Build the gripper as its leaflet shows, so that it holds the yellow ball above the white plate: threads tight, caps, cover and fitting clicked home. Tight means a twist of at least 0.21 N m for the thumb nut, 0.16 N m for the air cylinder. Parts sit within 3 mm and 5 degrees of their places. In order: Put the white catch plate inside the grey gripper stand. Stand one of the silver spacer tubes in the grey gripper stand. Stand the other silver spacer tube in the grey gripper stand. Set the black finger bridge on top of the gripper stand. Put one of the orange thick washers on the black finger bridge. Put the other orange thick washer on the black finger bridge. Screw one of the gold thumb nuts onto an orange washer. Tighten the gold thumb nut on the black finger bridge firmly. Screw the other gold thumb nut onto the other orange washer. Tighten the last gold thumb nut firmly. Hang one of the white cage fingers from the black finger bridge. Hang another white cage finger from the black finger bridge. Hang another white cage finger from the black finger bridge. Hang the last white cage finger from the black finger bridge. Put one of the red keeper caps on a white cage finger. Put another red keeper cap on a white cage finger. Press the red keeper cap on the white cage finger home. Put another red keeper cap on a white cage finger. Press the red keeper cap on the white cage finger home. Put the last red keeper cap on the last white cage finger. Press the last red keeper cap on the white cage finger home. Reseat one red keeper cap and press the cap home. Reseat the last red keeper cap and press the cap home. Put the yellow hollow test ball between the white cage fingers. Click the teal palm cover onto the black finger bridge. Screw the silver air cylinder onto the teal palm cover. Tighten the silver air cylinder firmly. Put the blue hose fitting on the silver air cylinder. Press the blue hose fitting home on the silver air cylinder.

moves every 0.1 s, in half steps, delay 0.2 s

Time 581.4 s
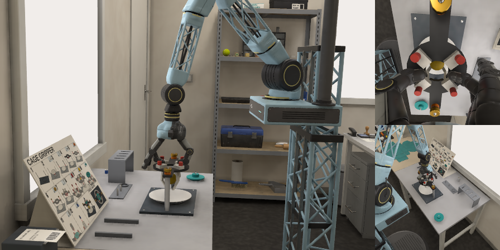C509 R488605669500600499400501506049t500462659i530600675m500534660r470595676e525426682

Rt500502499i500516489r500516490
Ri500513490r500514490
Ri500509493r500512491
Ri500506495r500509493
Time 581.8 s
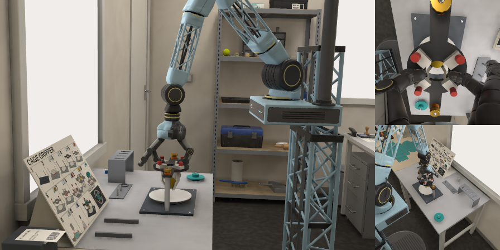C509 R488605669500600499400500506048t500463658i530619662m500535660r470615664e525426682

hold
hold
R501478502
R503458508
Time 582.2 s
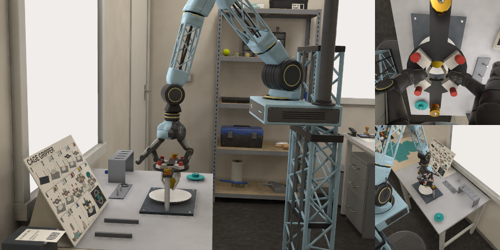C509 R488605669500600499400501506048t500463658i530624657m500535660r470624658e525426682

R514448545
R526452586
R533472611
R536492619
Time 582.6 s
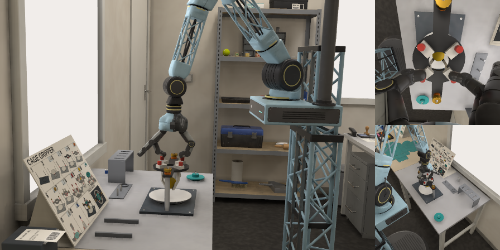C509 R491596678500600499400500506048t500463658i530624657m500535660r470624657e531418691

R538510617502498499500
R537516616
R536522611
R533526608
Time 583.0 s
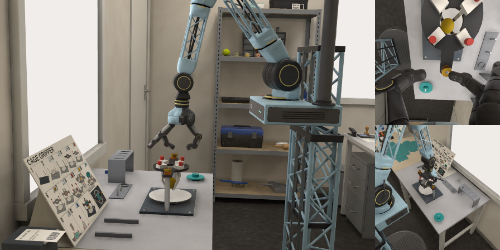C509 R499596703500600499400500505048t500463658i530624657m500535660r470624657e530415708

R534532606
R532536604
R534544606
R532554607
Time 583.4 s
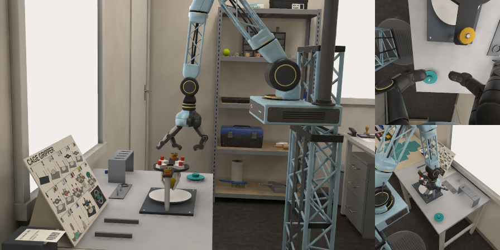C509 R506603725500600499400500505048t500463658i530624657m500535660r470624657e524419726

R532566600
R530580591
R523580568503498500500
R512572541
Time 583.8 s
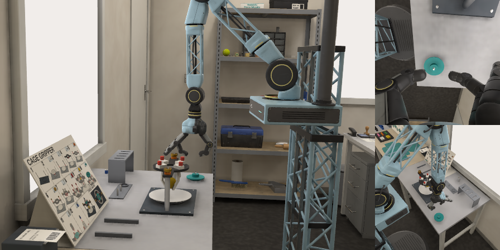C509 R513617746501600499400501505048t500463658i530624657m500535660r470624657e514431747

R503548518
R502522503
hold
hold
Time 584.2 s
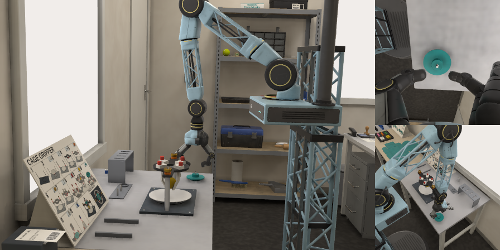C509 R514628752501600499400501504048t500463658i530624657m500535660r470624657e506442753

hold
hold
R500512500t500501500m500498500
R502526499t500501501
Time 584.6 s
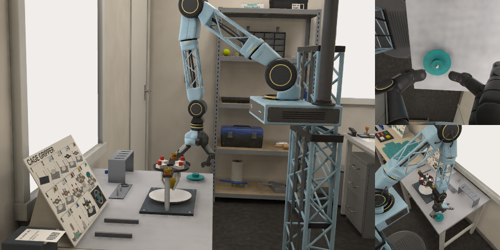C509 R514628752500600500400500504048t500463658i530624657m500535660r470624657e506442752

R500534500t500504500i500497503m500493498r500496503
R500532500t500499501i500500499m500499500r500500499
R502532499t500502499i500499501m500496499r500499501
R500532500t500500499i500502498m500502501r500503498e482534516
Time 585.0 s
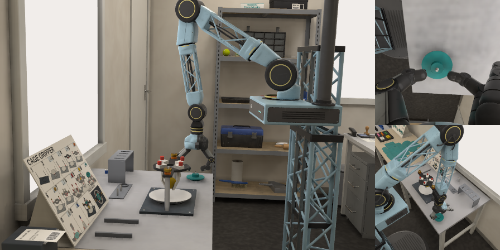C509 R514634752501600500400501504041t500465658i530623659m500530659r470622659e502449753

R498526501m500502501e488528517
R500516500e492518509
R502506499i500503497e496508501
Re499502498
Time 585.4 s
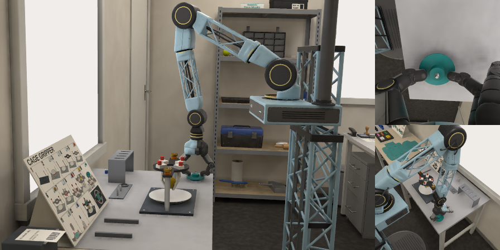C509 R514639752500600500400500504043t500465657i530622660m500532660r470625657e499455755

R500502500
Rt500500501m500501501
Rt500503501i500502498m500499501
Rt500507501m500495501
Rt500510500m500492500
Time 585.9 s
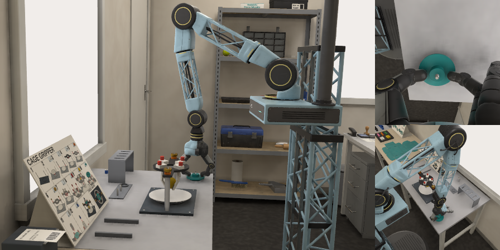C509 R514639752500600500400500504042t500466658i530622659m500532660r470625657e499455755

Rt500511500i500503497m500489500
Rt500501499m500496499
Rt500505497i500500499m500488494r500497503
Rt500511493i500497503m500479488r500493506
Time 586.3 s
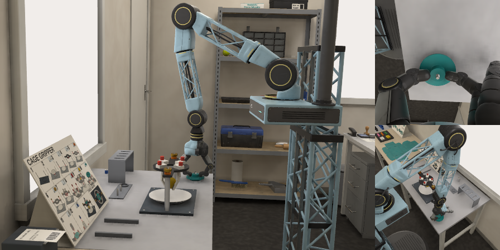C509 R514639752500600500400500504029t500473658i530621660m500526660r470625657e499455755

Rt500514493i500494505m500477487r500491508
Rt500516492i500494505m500475487r500492506
R500496500t500516493i500493505r500492506
R500476500r500494504
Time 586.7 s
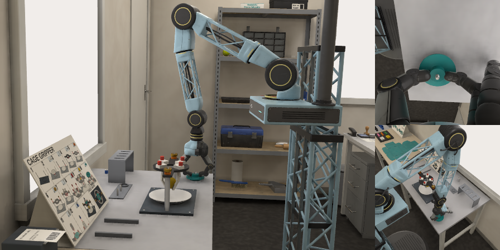C509 R514640752500600500400500504027t500474657i530615666m500524658r470615665e498455755

R500450497i500496503r500498501
R496424485i500495503
R492406471
R485398451i500499501r500504497
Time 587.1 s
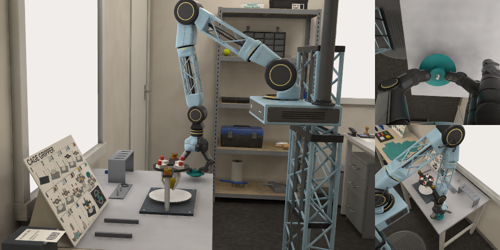C509 R514630751500600500400500504026t500474657i530608670m500524659r470604673e504445752

R479400430i500497501
R471408411499500498500
R469418398
R467430392i500495502
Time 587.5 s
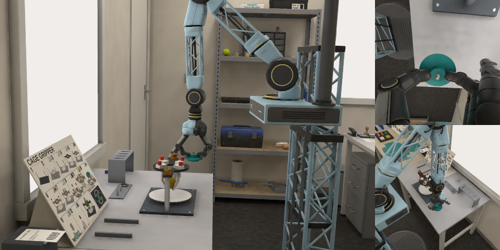C509 R510609737500600500400500504026t500474657i530603673m500524659r470602674e519424736

R464442389i500494503e551458415
R465450386i500494503e545468430
R462456385e539476432
R461462378e531486428
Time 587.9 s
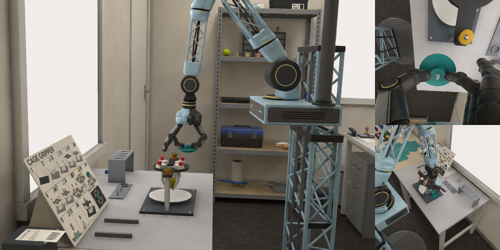C509 R502596713500600500400500504026t500474657i530598675m500524659r470602674e530414716

R460470374e523494429
R460480374e513504429
R459490375e503514429
R464506391e492522438
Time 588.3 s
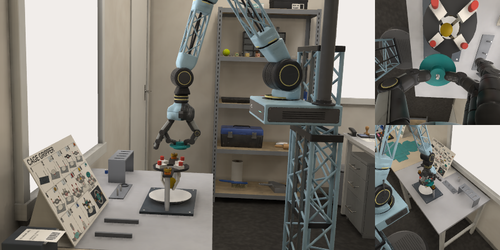C509 R494589687501600500400501504026t500474657i530596676m500524659r470602674e536412700

R474522421498500501500e480528452
R487524457e480522470
R495512484e488510491
Re497502502
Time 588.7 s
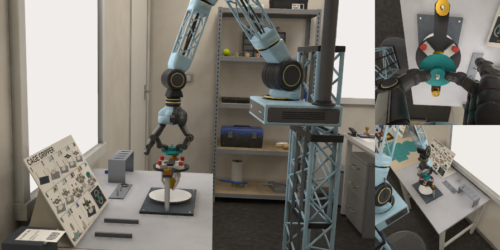C509 R488592669501600500400501505026t500474657i530596676m500524659r470602674e533417688

R501500502t500512494i500497501m500479490r500505497
Rt500510496m500482492
R500506503t500509496m500484493
R501514504t500506498m500488496
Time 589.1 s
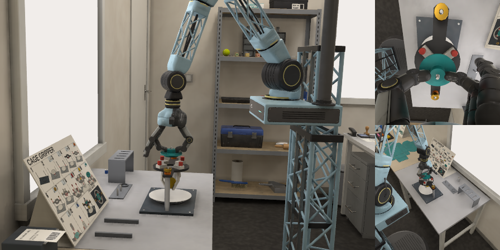C509 R488593669500600500400500504027t500474657i530594677m500524659r470604673e533418688

R501522504
R501524502m500488495
R500526500i500501500r500502498
R500524500
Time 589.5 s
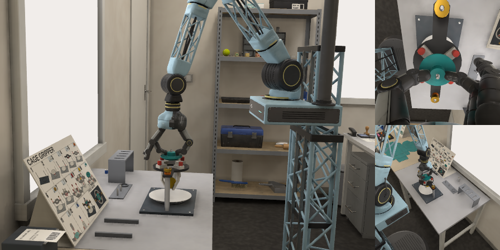C509 R488597669500600500400500504027t500473657i530593677m500525660r470605672e530420688

R500522500
R501516502
R501510502
Rt500508497m500486494
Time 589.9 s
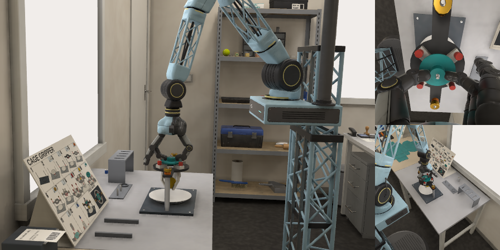C509 R488602669500600500400500504027t500473657i530594677m500524660r470601674e526424686

Rt500509496m500484492r500507496
Rt500511495m500481491
Rt500513494m500479489
Rt500515493m500475487
R501504502m500474486
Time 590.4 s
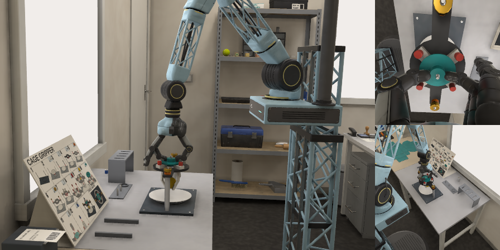C509 R488602669500600500400500504027t500474657i530594677m500524659r470605672e526424686

R501506502t500516493
R501508502
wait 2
Rt500508497m500486494r500501500
R501504502t500501500m500499500
R501502502t500499500m500500501
R501500502t500499500r500500501
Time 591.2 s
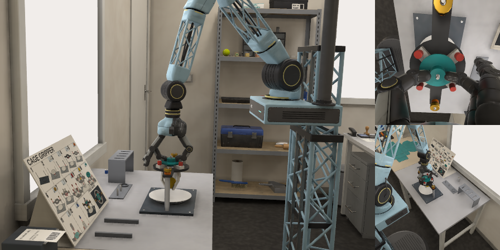C509 R488602669500600500400500505027t500474657i530594677m500525659r470606671e526424686

Rt500499500m500500501r500500501
Rt500499500m500501500r500499501
Rt500495500i500502499m500505500r500501499
Rt500492500i500516491m500507500r500510493
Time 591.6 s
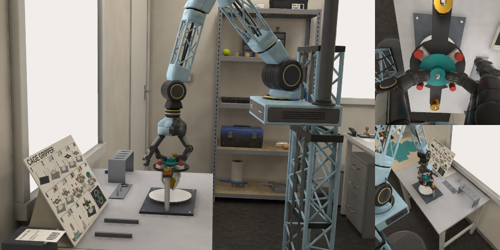C509 R488602669500600500400500505031t500472657i530594677m500526659r470606672e526424686

Rt500491501i500517491m500508501r500511492
Rt500492502i500516490m500507501r500510492
Ri500515489r500508493
Rt500499502i500513490m500498500r500508493
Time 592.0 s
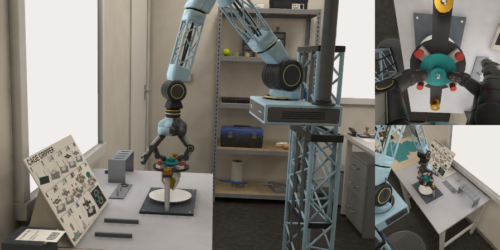C509 R488602669500600500400500504045t500464657i530611668m500533659r470616664e526424686

R500498500t500504501i500504497m500491498r500501499
R500480500t500508500i500493505m500485496r500492506
R494458505500496500500t500508498i500492506m500487496r500492506
R468440530500482500500t500499500i500506495m500507503r500506495
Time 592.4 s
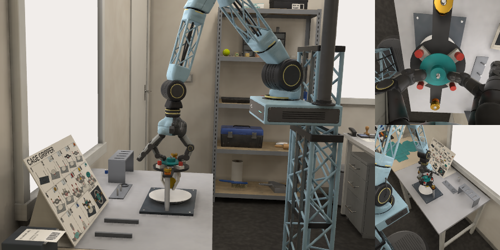C509 R488600669500600500400500504036t500466658i530619662m500526657r470619662e527423687

R437436559500468500500
R413456580500460500500
R404480582500456500500m500504501
R400502580502450499500
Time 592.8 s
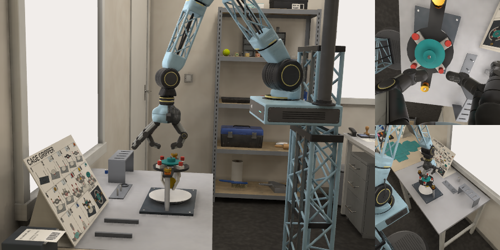C509 R477588680500600500401500484042t500466658i530624658m500532660r470624657e529417700

R394510579500446500500
R390518577500444500500
R389526573500442500500
R388536564501442502500
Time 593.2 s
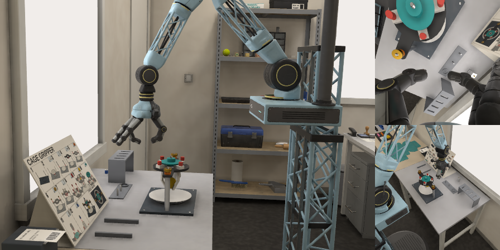C509 R455590697501600500415501447043t500466658i530624657m500532660r470625657e517425717

R386542555500442503500
R386550543500442503500
R386558530501442502500
R392568505501446502500
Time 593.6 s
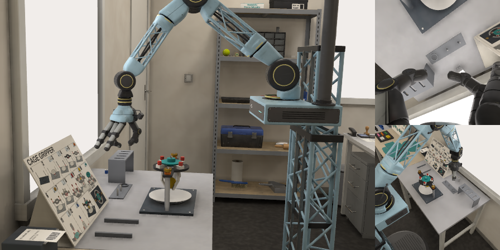C509 R431599709502600500446501416043t500466658i530624657m500532660r470625657e503442731

R398574483500450503500e437608488
R413580456500454503500e444606460
R426582431500456503500e450606452
R449570428501466504500
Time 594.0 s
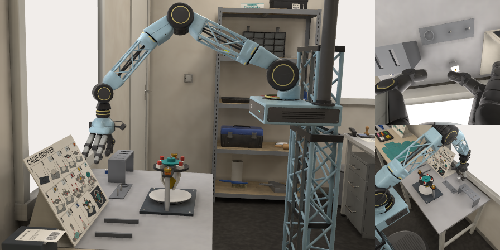C509 R409614707502600500481500402043t500466658i530624657m500532660r470625657e489465731

R469550438501478504500
R487526460501488504500
R497510480
hold
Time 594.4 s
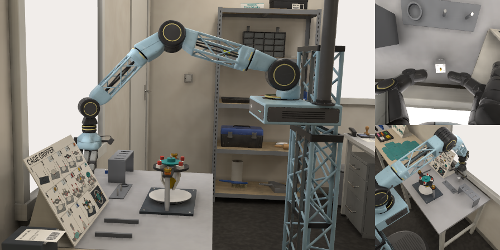C509 R401625695502600501500501400043t500466658i530624657m500532660r470625657e483480724

R502498499498500501500
R502500499
Rt500501500m500499500
R500512500
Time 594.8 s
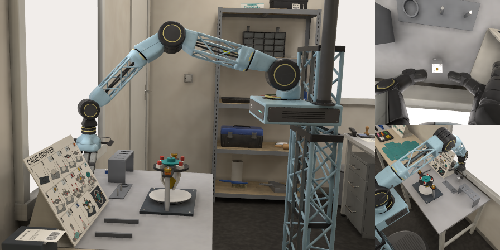C509 R401626695501600500500500400043t500466658i530624657m500532660r470625657e483480724

R496526501
R496536501
R498536501
R500534500
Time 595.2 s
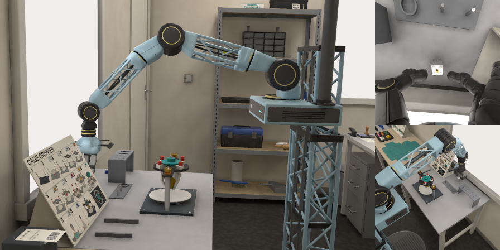C509 R401630695501600500500500400042t500466658i530624657m500532660r470625657e482484723

R502536499
R500530500
R500518500
R500508500
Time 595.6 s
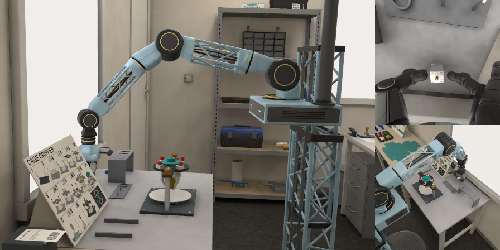C509 R401638695501600500500500400041t500467658i530624657m500532660r470625657e481489722

hold
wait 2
Rt500504500m500497500
Rt500507500m500494500
Rt500510500m500491500
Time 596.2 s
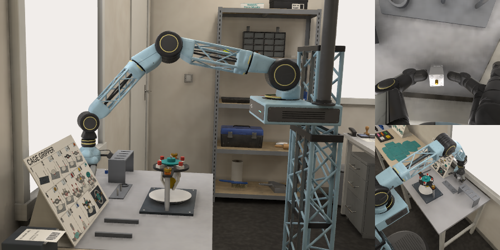C509 R401639695501600500500500400041t500467658i530624657m500532660r470625657e481490722

Rt500511500m500489500
Rt500505500m500493500
Rt500498498i500499501m500496497r500498502
Rt500504495i500494505m500486491r500493506
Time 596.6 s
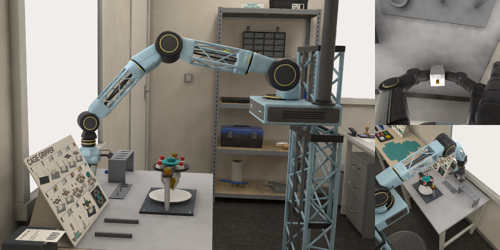C509 R401639695501600500500500400024t500476659i530624657m500523661r470625657e481490722

Rt500511492i500493506m500477486
Rt500513492i500492506m500478487r500492506
Rt500516493i500492506m500476487r500492506
Ri500492506r500492506
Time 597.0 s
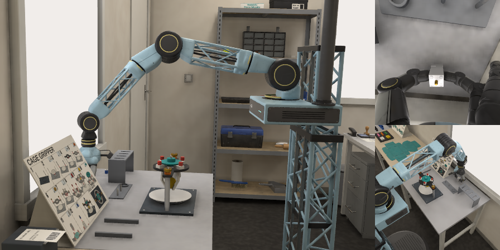C509 R401639695501600500500500400022t500475656i530619662m500520658r470619662e481490722

Ri500492505r500492505
Ri500492505m500475486r500492505
Ri500492505r500492505
Ri500492505r500492505
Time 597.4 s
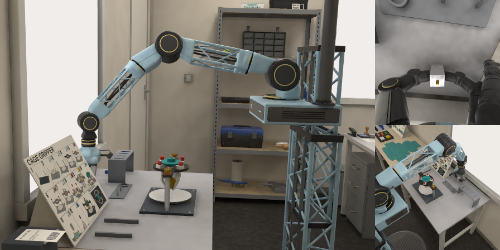C509 R401639695501600500500500400021t500476656i530608669m500521659r470608669e481490722

R501492502i500493504r500492504
R502472506500496500500
R507446512500484500500
R521416527500462500500i500498501r500497501
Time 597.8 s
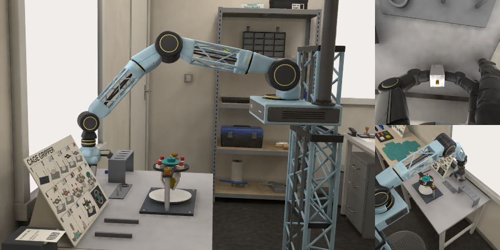C509 R401638695501600500500500400021t500476656i530600674m500521659r470599675e481488723

R535398536500440500500
R550390532502426499500
R562396518500418497500
R572402502500410497500
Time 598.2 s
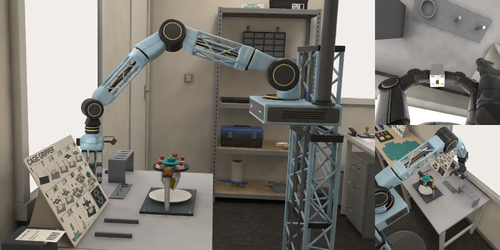C509 R406620701499600501533501406021t500476656i530598675m500521659r470595676e487469733

R582408495500404497500
R590416486502402499500
R594424475502402499500
R600432466500404497500
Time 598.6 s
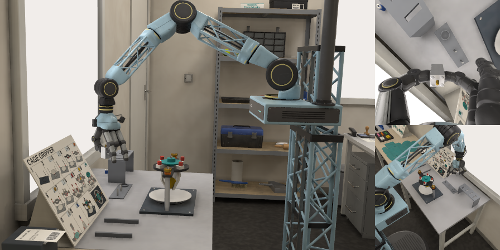C509 R422599701499600501585501447021t500476656i530598676m500521659r470595676e499450744

R602440462502406496500
R604448458500410497500
R604454452500418497500e542460525
R606460448500426497500
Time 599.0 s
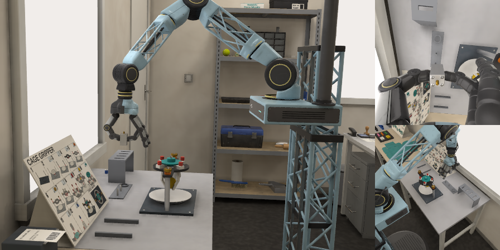C509 R442585694498600501599502514021t500476656i530598676m500521659r470595676e510436749

R607466445500442497500
R608474440499468496500
R608484437499488496500
R606500438
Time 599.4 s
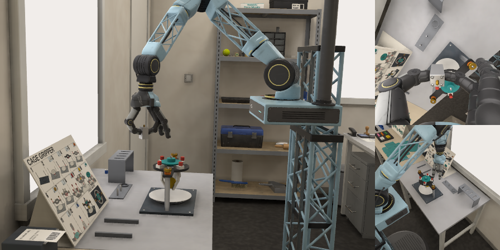C509 R465577683498600501581501559021t500476656i530598676m500521659r470595676e518427749

R596514444
R568530460
R536532477
R514520492499500498500
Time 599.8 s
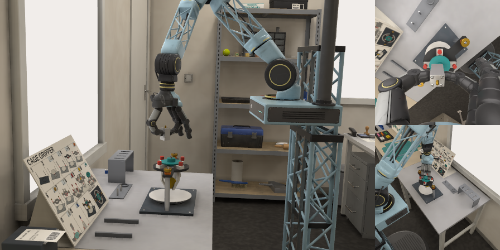C509 R485578670499600501580501561021t500476656i530598676m500521659r470595676e521423738

hold
hold
R500500500
R499508498
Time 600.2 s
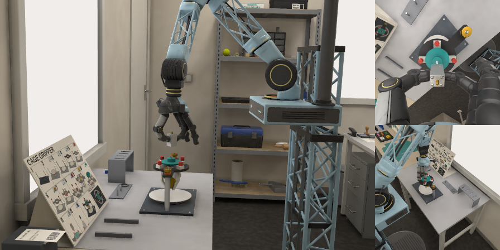C509 R488581668499600500580500561021t500476656i530598676m500521659r470595676e519424737

R499522498
R498536501
R498542501
R500538500
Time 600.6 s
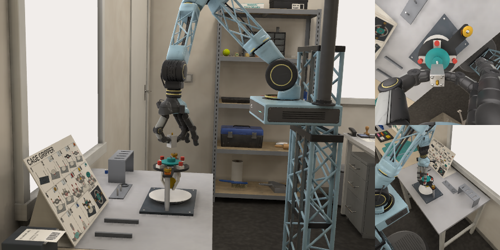C509 R488585668499600500580500561021t500476656i530598676m500521659r470595676e516426735

R502528499
R502518499
hold
R500500500
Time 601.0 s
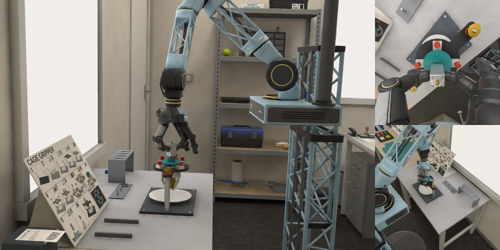C509 R488592668500600500580500561021t500476656i530598676m500521659r470595676e513430733

hold
hold
R500502500500532500500t500509496m500484492
R499502498500566500500t500502499m500497499
R499502498501588502500t500499500m500500501
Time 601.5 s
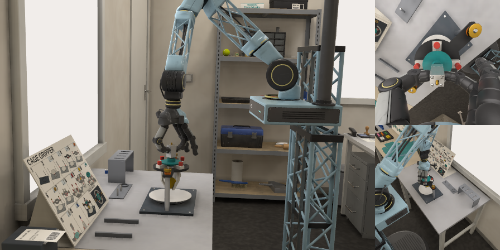C509 R488593668500600500581500559021t500476657i530598676m500521659r470595676e513429732

R499502498501596502500m500500501
R499502498498600501500t500499500m500500499
R498502501498602501500t500499500m500500499
R498500501500604500500t500497500m500502499
